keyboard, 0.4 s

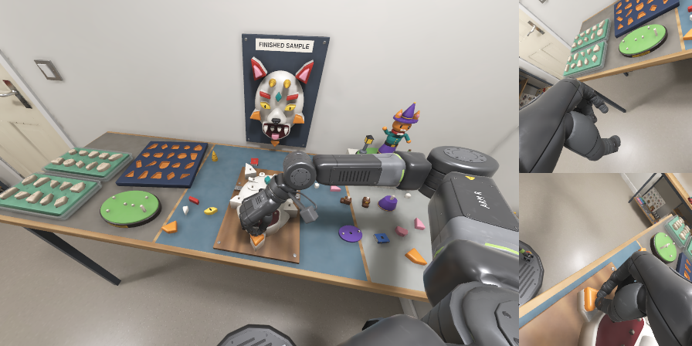R -3 471 269, 1 100 0, -96 1 -27, 0, tips 15 38 124, 18 49 124, 6 44 70, -10 40 62, -21 39 56. L -484 325 18, 0 100 0, 35 0 -94, 24, tips 15 -20 124, 15 -74 125, 6 -44 74, -10 -40 66, -21 -39 59. Base. Camera 550, 1 68 74, 100 -1 0

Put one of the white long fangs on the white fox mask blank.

R> a64 r16 w32 z12 thumb 0 -12 1 index -2 15 1 middle 0 0 2 ring 0 0 1 little 0 0 2 L> s1
